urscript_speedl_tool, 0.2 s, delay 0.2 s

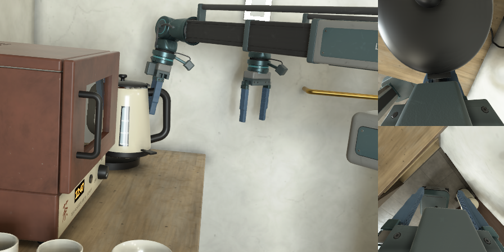R 213 239 1389, 0 100 0, 74 0 67, 80. L -92 236 1359, -16 99 -6, -32 1 95, 24. Camera 404, 2 20 98, 100 -8 0

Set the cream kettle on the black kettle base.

speedl(in_tool([0.000, 0.000, 0.000, 0.00, 0.00, 0.00]), a=5) # right
rq_move(0) # right
speedl(in_tool([0.046, 0.024, 0.008, 0.00, 0.01, 0.16]), a=5) # left
rq_move(255) # left
